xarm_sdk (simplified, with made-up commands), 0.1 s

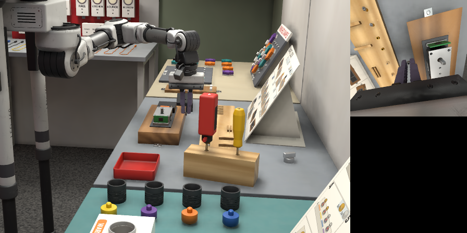R 625 101 955, 1 1 -100, -100 0 -1, 8. Base. Camera 719 -1506 1405, -8 96 -28, 100 9 2
arm.set_servo_cartesian([624.9, 100.9, 954.6, -179.3, 0.5, -90.1])
arm.set_gripper_position(64)
base.move(0.0, 0.0, 0.0)

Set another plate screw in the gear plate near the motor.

arm.set_servo_cartesian([585.0, 135.7, 966.3, -179.6, 0.5, -90.1])
arm.set_gripper_position(59)
base.move(-0.1, 0.0, 0.0)
